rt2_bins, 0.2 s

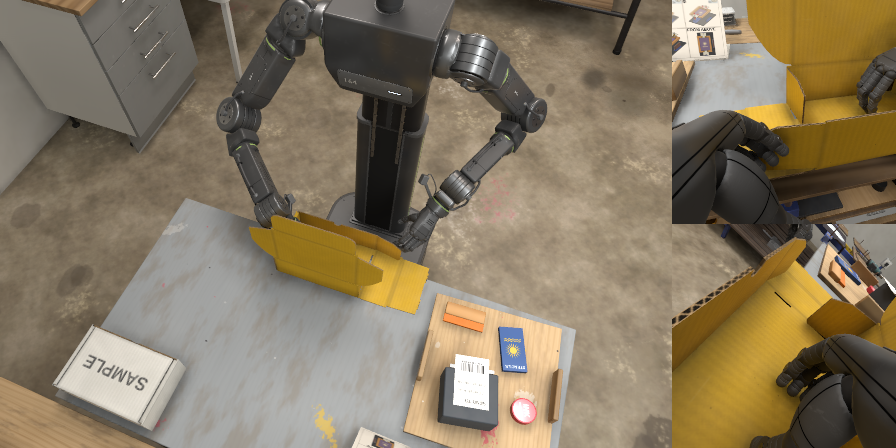R 451 -44 875, 1 0 -100, 4 100 0, 45, tips 13 10 104, 18 68 105, 4 68 105, -10 68 102, -23 70 92. L 323 158 910, 8 -64 -77, -99 -12 -1, 63, tips 13 -1 105, 18 -77 106, 4 -75 105, -10 -76 102, -23 -75 92. Base. Camera 1042 275 2109, -49 -20 -85, -37 93 -1

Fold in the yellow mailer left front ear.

0 128 128 128 128 128 128 112 127 129 129 128 128 128 128 128 128 128 128 128 128 128 128 143 123 129 128 128 128 73 128 127 128 128 129 128 128 131 128 128 130 128 128 130 128 128 128 128
